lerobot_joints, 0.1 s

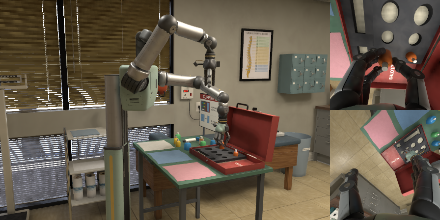R joints 148 11 -120 95 -70 55 78, 483 -51 533, 0 0 -100, 0 100 0, 126, tips 0 -75 145, 23 74 147, 0 74 147, -23 74 147. L joints 86 25 -106 80 -71 -1 -2, 573 152 117, 0 0 -100, 85 53 0, 27, tips 0 23 145, 23 -8 147, 0 -21 147, -23 0 145. Torso joints 840. Base. Camera 503 -1680 631, -17 97 -15, 99 17 0
{"right_j1.pos": 148.3, "right_j2.pos": 11.0, "right_j3.pos": -120.3, "right_j4.pos": 95.0, "right_j5.pos": -70.0, "right_j6.pos": 55.1, "right_j7.pos": 78.1, "right_grip.pos": 100, "right_thumb_x.pos": 0.0, "right_thumb_y.pos": -75.3, "right_thumb_z.pos": 145.1, "right_index_x.pos": 23.0, "right_index_y.pos": 73.6, "right_index_z.pos": 146.7, "right_middle_x.pos": 0.0, "right_middle_y.pos": 73.6, "right_middle_z.pos": 146.7, "right_ring_x.pos": -23.0, "right_ring_y.pos": 73.6, "right_ring_z.pos": 146.7, "left_j1.pos": 85.5, "left_j2.pos": 25.1, "left_j3.pos": -106.4, "left_j4.pos": 80.5, "left_j5.pos": -71.0, "left_j6.pos": -1.2, "left_j7.pos": -2.1, "left_grip.pos": 21, "left_thumb_x.pos": 0.0, "left_thumb_y.pos": 23.2, "left_thumb_z.pos": 144.7, "left_index_x.pos": 23.0, "left_index_y.pos": -7.5, "left_index_z.pos": 146.8, "left_middle_x.pos": 0.0, "left_middle_y.pos": -21.2, "left_middle_z.pos": 146.7, "left_ring_x.pos": -23.0, "left_ring_y.pos": -0.4, "left_ring_z.pos": 145.3, "t1.pos": 839.7, "forward.pos": 0.0, "left.pos": 0.0, "turn_left.pos": 0.0}

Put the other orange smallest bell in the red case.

{"right_j1.pos": 148.3, "right_j2.pos": 11.1, "right_j3.pos": -120.3, "right_j4.pos": 95.0, "right_j5.pos": -70.0, "right_j6.pos": 55.2, "right_j7.pos": 78.1, "right_grip.pos": 100, "right_thumb_x.pos": 0.0, "right_thumb_y.pos": -75.3, "right_thumb_z.pos": 145.1, "right_index_x.pos": 23.0, "right_index_y.pos": 73.6, "right_index_z.pos": 146.8, "right_middle_x.pos": 0.0, "right_middle_y.pos": 73.6, "right_middle_z.pos": 146.8, "right_ring_x.pos": -23.0, "right_ring_y.pos": 73.6, "right_ring_z.pos": 146.8, "left_j1.pos": 83.8, "left_j2.pos": 22.4, "left_j3.pos": -107.0, "left_j4.pos": 76.3, "left_j5.pos": -69.4, "left_j6.pos": -1.5, "left_j7.pos": -3.3, "left_grip.pos": 10, "left_thumb_x.pos": 0.0, "left_thumb_y.pos": 17.0, "left_thumb_z.pos": 143.1, "left_index_x.pos": 23.0, "left_index_y.pos": -3.6, "left_index_z.pos": 145.4, "left_middle_x.pos": 0.0, "left_middle_y.pos": -14.4, "left_middle_z.pos": 145.0, "left_ring_x.pos": -23.0, "left_ring_y.pos": 0.3, "left_ring_z.pos": 144.8, "t1.pos": 839.7, "forward.pos": -0.2, "left.pos": 0.0, "turn_left.pos": 0.0}
